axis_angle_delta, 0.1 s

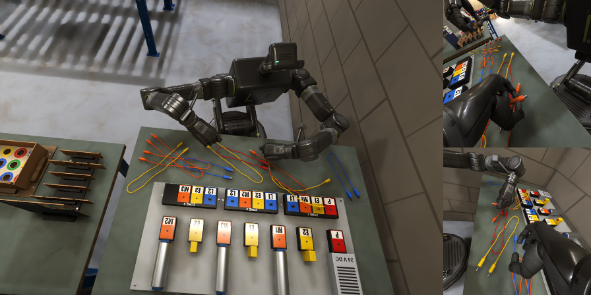R 419 -321 985, -19 19 -97, 71 70 0, 12, tips 17 28 107, 18 66 108, 6 43 74, -10 41 66, -21 39 59. L 472 -49 872, -28 10 -95, 32 95 0, 0, tips 19 -36 106, 19 -57 107, 7 -44 64, -10 -41 57, -22 -41 52. Base. Camera 861 -424 1742, -45 16 -88, 20 98 8

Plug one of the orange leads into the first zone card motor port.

right position: 0.0 0.0 0.0; gripper: 1.2; thumb: 0.0 0.0 0.0; middle: 0.0 0.0 0.0; ring: 0.0 0.0 0.0; little: -0.1 0.0 0.0
left position: 0.0 0.0 0.2; thumb: 0.2 -2.2 -1.5; index: 0.5 2.1 -1.5; middle: 0.0 -0.1 -0.2; ring: -0.1 -0.1 -0.1; little: 0.0 0.0 0.0
